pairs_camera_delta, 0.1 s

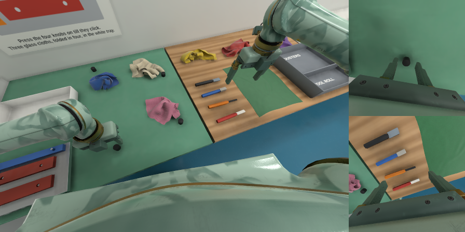R 273 -150 465, 0 47 88, 99 -15 8, 110. L -234 105 440, 1 47 88, 94 -30 15, 46. Base. Head -10 62. Camera 1282, 0 -47 -88

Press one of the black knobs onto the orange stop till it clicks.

R: position x=+0 y=+0 z=+0 | L: position x=+1 y=+6 z=+7 rotation rx=+0.0 ry=+0.0 rz=+0.0 | base forward=+0 left=+0 turn_left=+0.0
